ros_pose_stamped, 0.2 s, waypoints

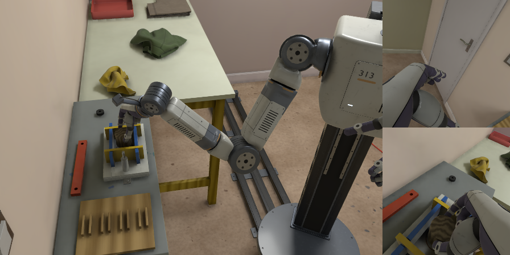R 311 -691 87, 28 -25 -93, -67 -74 0, 30, tips 15 15 124, 14 75 125, 6 45 63, -10 43 56, -22 41 51. L 434 -48 358, 36 -75 -56, -91 -42 -3, 96, tips 15 12 123, 21 -106 124, 4 -106 125, -13 -107 122, -28 -104 102. Base. Camera 999 -171 811, -71 -29 -64, -38 92 1
right_pose: {position: {x: 0.3111, y: -0.6908, z: 0.0872}, orientation: {x: 0.916, y: -0.352, z: 0.177, w: 0.069}}
right_gripper: {position: 0.0302}
right_thumb: {thumb_x: 0.0148, thumb_y: 0.0146, thumb_z: 0.1244}
right_index: {index_x: 0.0144, index_y: 0.0745, index_z: 0.1253}
right_middle: {middle_x: 0.0064, middle_y: 0.0451, middle_z: 0.0629}
right_ring: {ring_x: -0.0103, ring_y: 0.0429, ring_z: 0.0558}
right_little: {little_x: -0.0218, little_y: 0.0414, little_z: 0.0511}
left_pose: {position: {x: 0.4338, y: -0.0476, z: 0.3580}, orientation: {x: 0.740, y: -0.483, z: 0.399, w: 0.243}}
left_gripper: {position: 0.0960}
left_thumb: {thumb_x: 0.0150, thumb_y: 0.0120, thumb_z: 0.1231}
left_index: {index_x: 0.0211, index_y: -0.1056, index_z: 0.1242}
left_middle: {middle_x: 0.0040, middle_y: -0.1062, middle_z: 0.1253}
left_ring: {ring_x: -0.0126, ring_y: -0.1069, ring_z: 0.1215}
left_little: {little_x: -0.0282, little_y: -0.1044, little_z: 0.1022}
base: {forward: 0.0000, left: 0.0000, turn_left: 0.000}

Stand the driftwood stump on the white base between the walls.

right_pose: {position: {x: 0.3111, y: -0.6908, z: 0.0743}, orientation: {x: 0.916, y: -0.352, z: 0.178, w: 0.068}}
right_gripper: {position: 0.0152}
right_thumb: {thumb_x: 0.0160, thumb_y: 0.0345, thumb_z: 0.1213}
right_index: {index_x: 0.0169, index_y: 0.0551, index_z: 0.1212}
right_middle: {middle_x: 0.0065, middle_y: 0.0443, middle_z: 0.0626}
right_ring: {ring_x: -0.0106, ring_y: 0.0432, ring_z: 0.0556}
right_little: {little_x: -0.0211, little_y: 0.0404, little_z: 0.0519}
left_pose: {position: {x: 0.4336, y: -0.0475, z: 0.3579}, orientation: {x: 0.740, y: -0.483, z: 0.400, w: 0.243}}
base: {forward: 0.0002, left: 0.0002, turn_left: 0.000}
